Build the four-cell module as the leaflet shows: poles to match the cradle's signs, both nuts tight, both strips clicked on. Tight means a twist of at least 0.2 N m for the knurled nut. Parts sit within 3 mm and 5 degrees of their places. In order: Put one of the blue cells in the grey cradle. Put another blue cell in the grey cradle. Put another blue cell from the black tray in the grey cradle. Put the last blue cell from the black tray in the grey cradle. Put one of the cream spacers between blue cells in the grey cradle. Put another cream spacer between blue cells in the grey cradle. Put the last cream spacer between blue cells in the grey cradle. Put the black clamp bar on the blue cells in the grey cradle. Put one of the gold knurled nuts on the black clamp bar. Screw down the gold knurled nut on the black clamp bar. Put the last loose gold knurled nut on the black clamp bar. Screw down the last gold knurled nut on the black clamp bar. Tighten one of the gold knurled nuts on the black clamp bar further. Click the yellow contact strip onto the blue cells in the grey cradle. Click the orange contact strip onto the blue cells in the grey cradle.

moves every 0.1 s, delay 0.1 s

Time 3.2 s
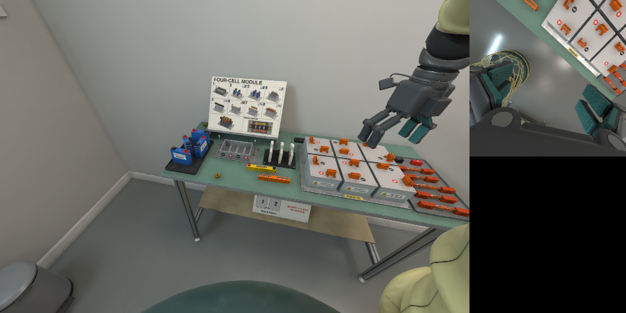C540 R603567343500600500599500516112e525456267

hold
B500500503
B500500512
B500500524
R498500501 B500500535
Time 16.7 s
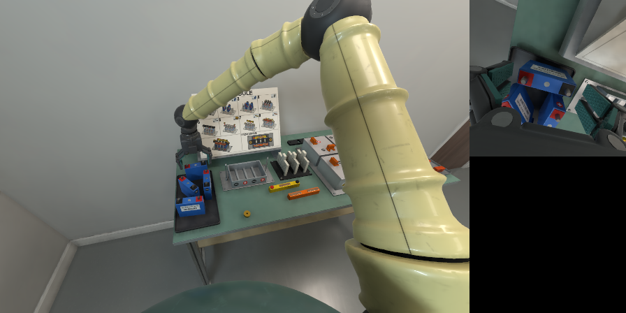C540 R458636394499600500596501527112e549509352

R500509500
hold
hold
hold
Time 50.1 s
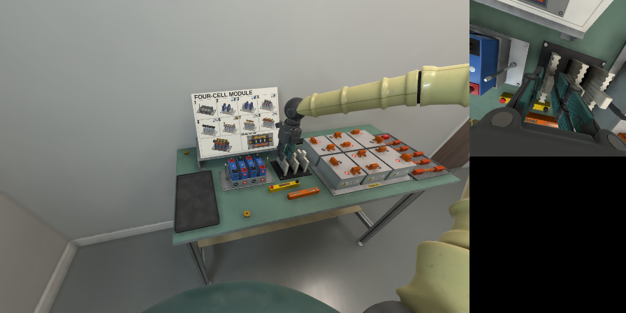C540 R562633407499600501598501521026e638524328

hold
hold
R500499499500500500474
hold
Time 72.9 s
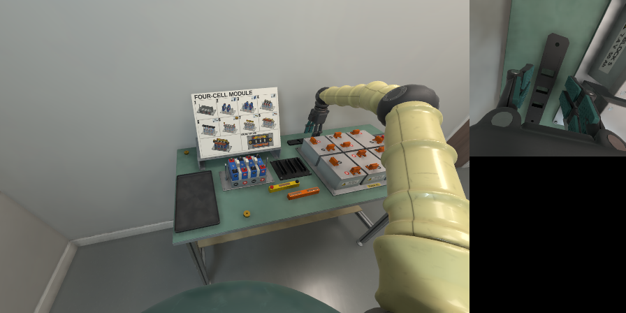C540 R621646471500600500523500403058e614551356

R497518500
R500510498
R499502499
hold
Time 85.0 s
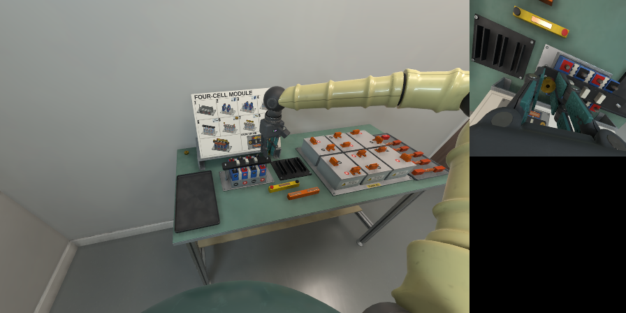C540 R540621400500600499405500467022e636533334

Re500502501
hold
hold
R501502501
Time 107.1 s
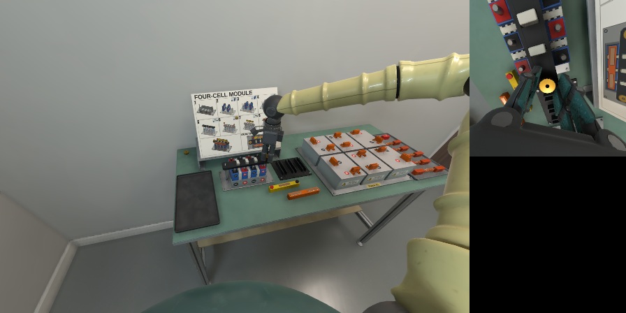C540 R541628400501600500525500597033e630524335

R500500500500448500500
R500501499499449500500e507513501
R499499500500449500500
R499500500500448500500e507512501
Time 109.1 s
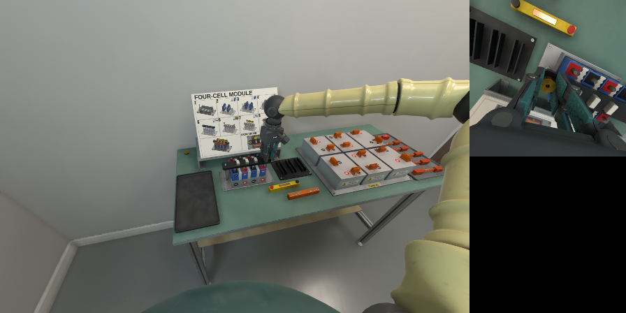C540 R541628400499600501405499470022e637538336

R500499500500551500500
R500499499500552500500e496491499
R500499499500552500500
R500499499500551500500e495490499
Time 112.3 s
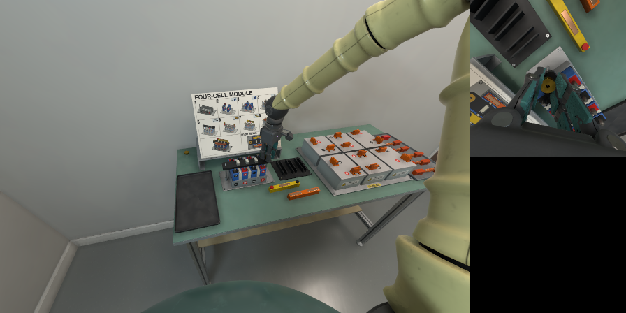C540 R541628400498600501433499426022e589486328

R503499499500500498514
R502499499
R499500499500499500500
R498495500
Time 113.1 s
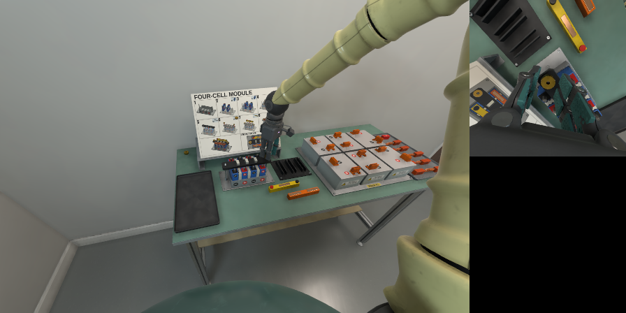C540 R540622400499600500435499424036e584482324

R446489501499473500500e476502509
R441502501498468500500e481513520
R441506502498468501500e482517524
R438505501498467501500e480519525
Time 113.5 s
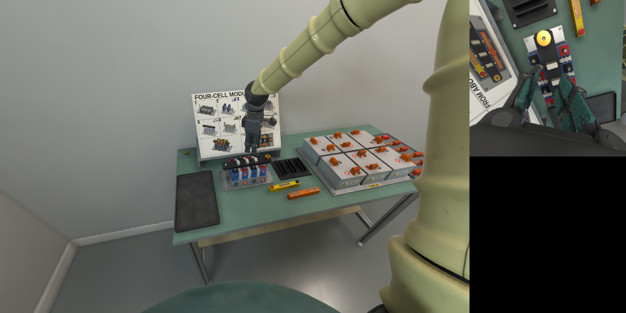C540 R519616401499600498468498405036e573481326

R438504500498467500500e478521524
R437505500498468500500e475522524
R438505501498468501500e472523523
R438505501499467501500e469523522
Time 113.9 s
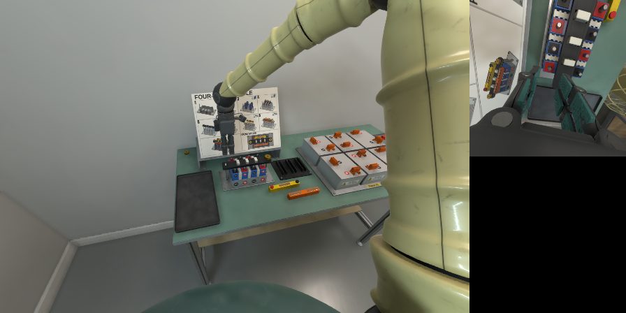C540 R492618401501600495518495402036e562490337

R438504501499467500500e467525520
R439504503499467500500e464527520
R440505508499466500500e462531520
R444506516499465499500e462535519
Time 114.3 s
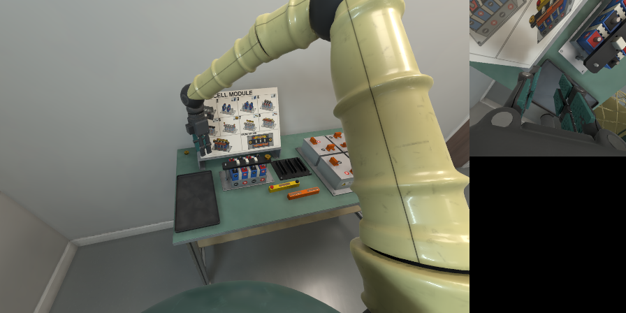C540 R465619402505600494563493423036e547501346

R450506524499464499500e463538518
R459505535499464499500e467541518
R469505547500464499500e470544517
R479511553501466499500e472547516
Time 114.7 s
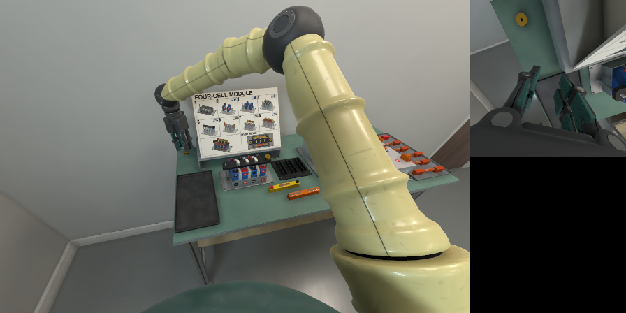C540 R443622413509599496594490467036e530518354

R485520554501470500500
R490530547501476500500
R494540533501483500500
R497540518502490500496
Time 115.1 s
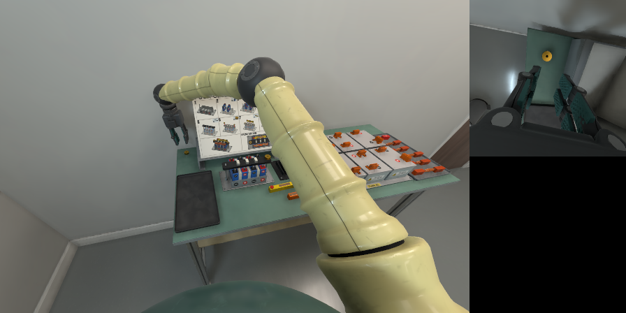C540 R435630435511599500599489512036e518540360

R500531508e497521505
R501517503502499500500
R501507500
hold
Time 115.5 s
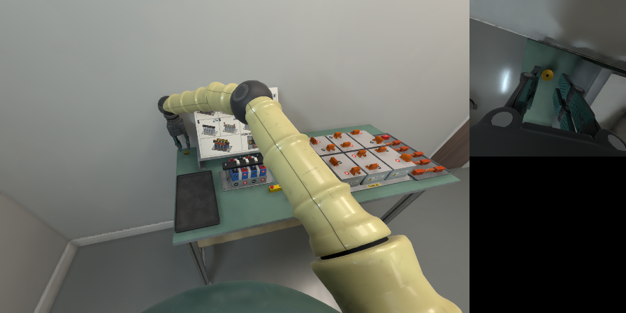C540 R434644440511599502597488522032e514551363

hold
hold
hold
hold
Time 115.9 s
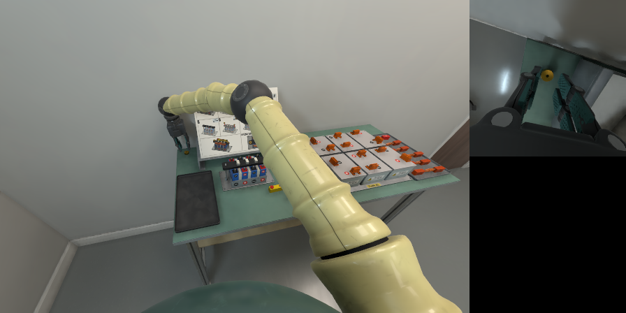C540 R435644440512599503597488521032e514550363

hold
hold
R501500501
hold
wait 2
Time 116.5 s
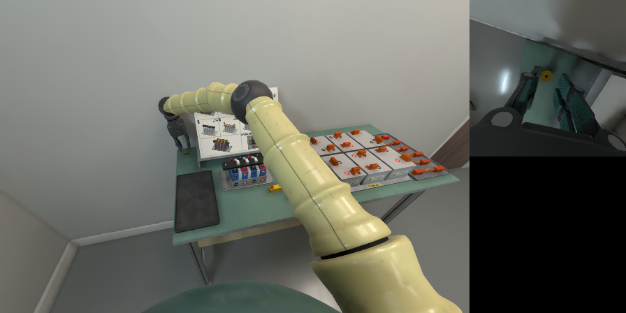C540 R435644440511599503597488521032e514550363

R500510500
R500519500
R499522500500501501500
R500517500
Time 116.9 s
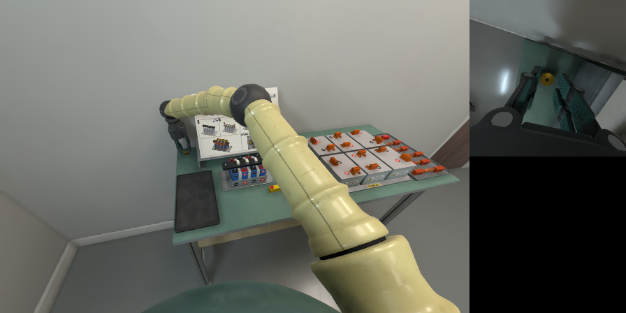C540 R435649440511599503597488521032e514553363

R500509499
R500502500
hold
hold
R500500500500500500468
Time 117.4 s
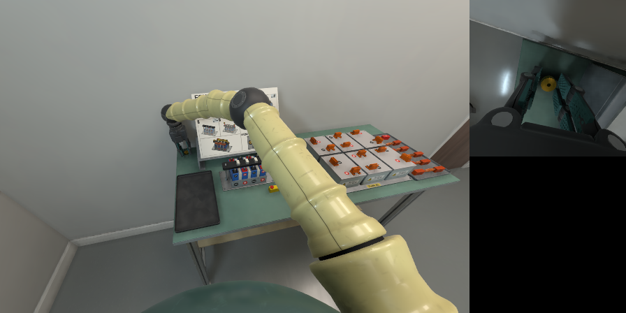C540 R435653440511599503597489520032e513555363

hold
hold
hold
R500498499
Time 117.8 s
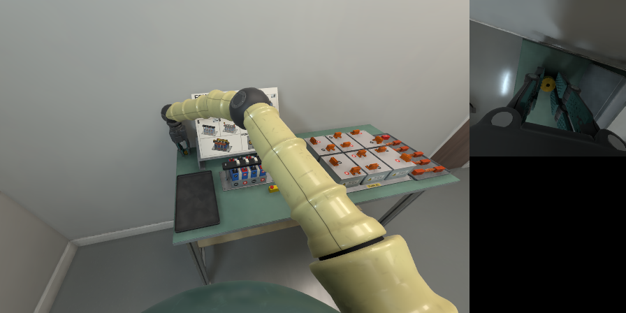C540 R435653440511599503597489520022e513555363

R500490499500499500500
R501480497500497500500
R503470489500488500500e514474499
R505467479500478500500e524466499
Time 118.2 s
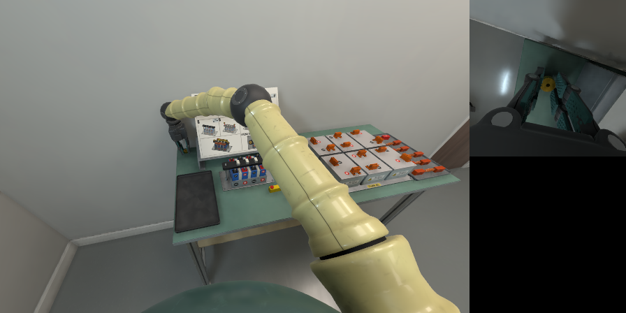C540 R435649439511599503597489523022e514552363

R507473472500470500500e529466499
R507483468499465499500e529471498
R508489468499464499500e530476499
R509490469499464500500e531480500
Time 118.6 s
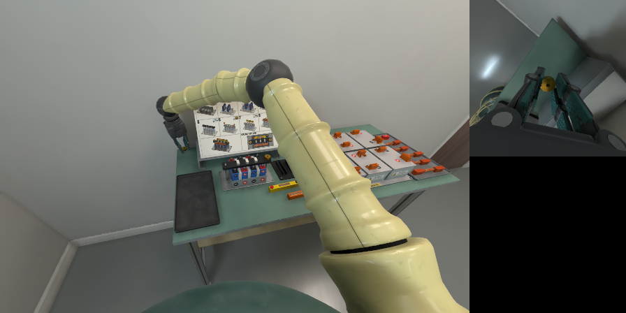C540 R437637428509599508579488561022e526537362

R511490470499464500500e533484500
R513490472499464500500e534488500
R515491474498464500500e535490500
R517491475498463500500e536493501
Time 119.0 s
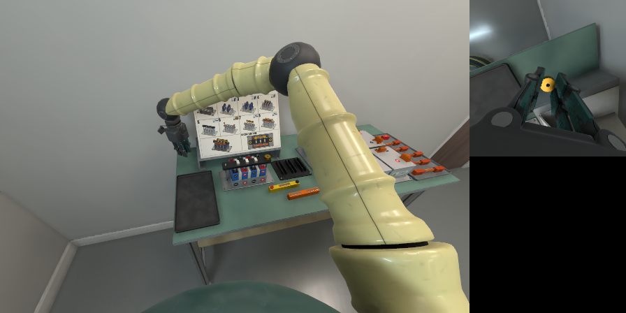C540 R442633415503599512535488593022e540529362

R519490477499463500500e538496501
R520490479499464500500e539500501
R522490481499464500500e539501500
R523491483499464500500e540503500
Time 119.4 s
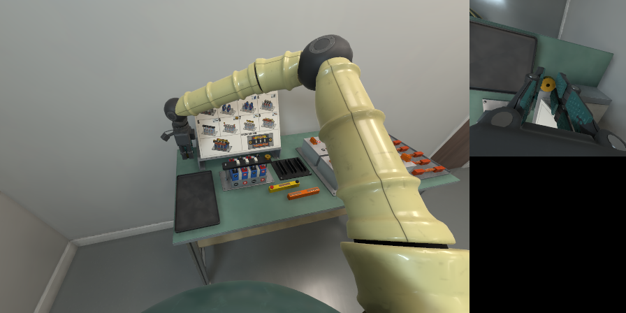C540 R450629405497599511480488597022e557527362

R526491485499464500500e541506499
R528490487500464500500e542508498
R530490489500464499500e542509497
R531490490499464499500e540511497
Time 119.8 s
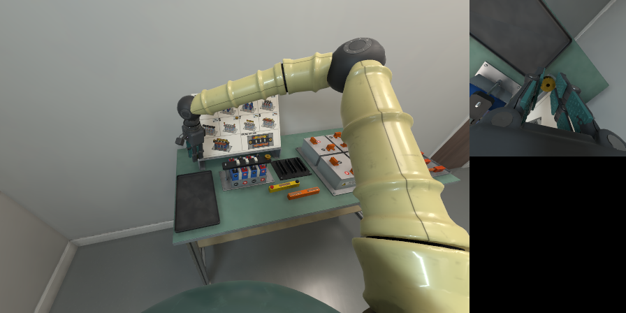C540 R461625398491599509432488572022e575528361

R532491491499464499500e540511495
R533491491499464500500e539511494
R533491491499464500500e537511493
R533491492499463499500e534511492
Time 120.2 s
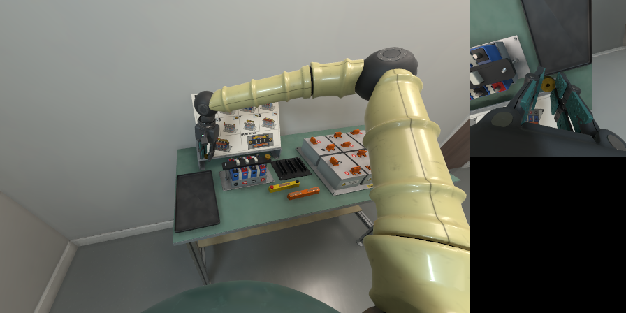C540 R475621394488599503404488525022e593533359

R532495492499464499500e532513492
R530499492499466499500e529513493
R521507495499477499500
R510514497499488500500
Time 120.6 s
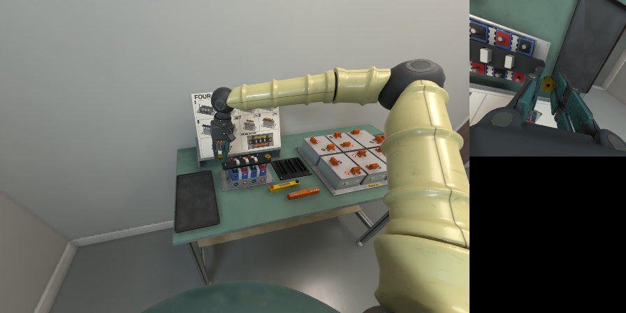C540 R490618390489599497405489472022e607538355

R503511499
hold
hold
hold
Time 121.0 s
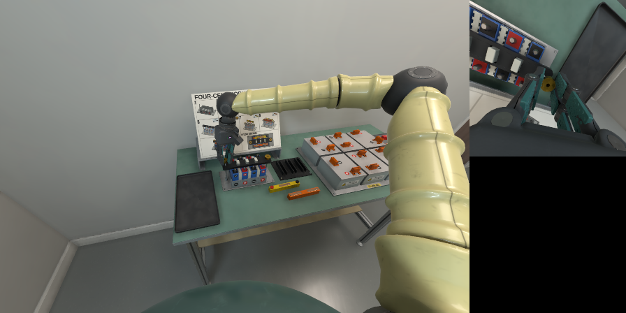C540 R493622389489599495408488462022e610541355

hold
R499500500
R498500500
hold
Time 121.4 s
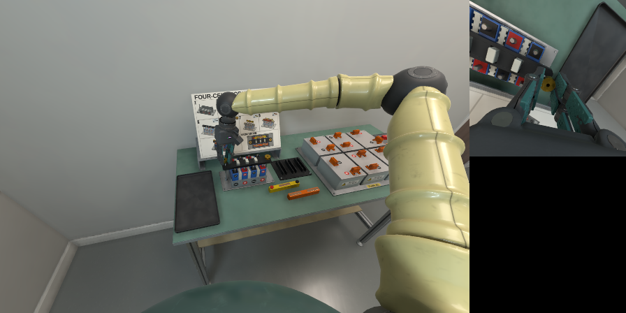C540 R492622390489599495408488462022e610541355

hold
hold
R503503500501500500500
R505506500502500501500
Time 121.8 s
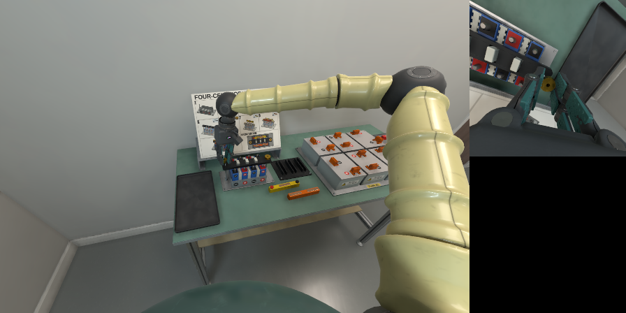C540 R492622390489599495408488462022e609541355

R504507500
R502507500
R500507500
R499506500
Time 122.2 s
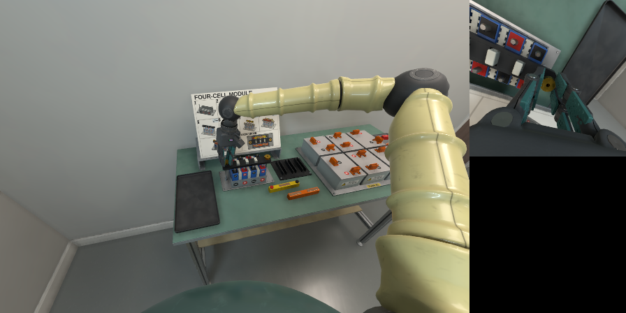C540 R494625390488599496408488462022e611542355

R499504499
R500502499
hold
hold
R500501499500500500514
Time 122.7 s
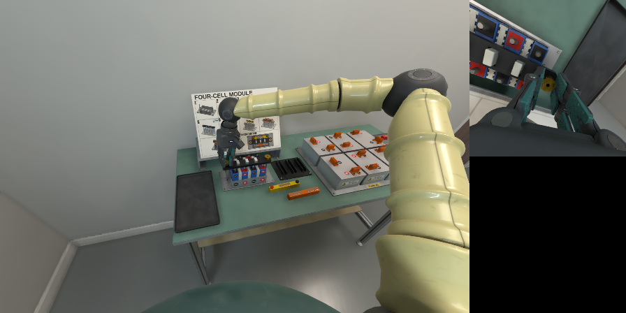C540 R494626390489599497408488462022e611542355

R500501499500500499500
R499502499502500494500e488496504
R497502498503500489500
R497502498502500492500
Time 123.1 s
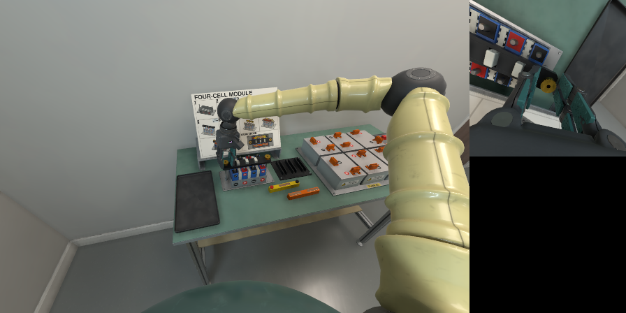C540 R494627390493600498408493462037e608541356

R499500500
hold
hold
R498500499501500500463
